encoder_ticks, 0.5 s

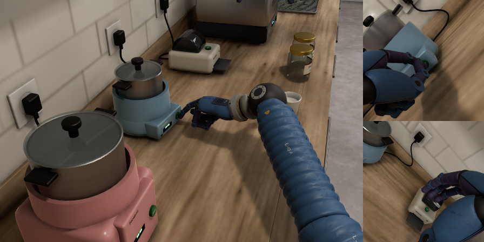R joints 116 35 -75 101 76 -97 64, 725 -86 302, 0 0 -100, 100 0 0, 116, tips 15 -27 139, 23 111 142, 6 111 142, -11 111 137. L joints 80 48 -69 113 30 -64 60, 831 167 7, 42 -7 -90, -89 15 -43, 0, tips 35 -90 107, 29 -113 144, 5 -31 67, -8 -29 61. Torso joints 253. Camera 561 983 606, 31 -78 -55, -94 -35 -4
3372,2442,1196,3199,2915,941,2774,116,15,-27,139,23,111,142,6,111,142,-11,111,137,2954,2592,1257,3331,2389,1321,2730,0,35,-90,107,29,-113,144,5,-31,67,-8,-29,61,253

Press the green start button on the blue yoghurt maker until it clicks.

3373,2442,1197,3199,2915,940,2774,116,15,-27,139,23,111,142,6,111,142,-11,111,137,2954,2612,1263,3371,2396,1299,2739,0,35,-90,107,31,-122,140,5,-31,68,-8,-29,62,252
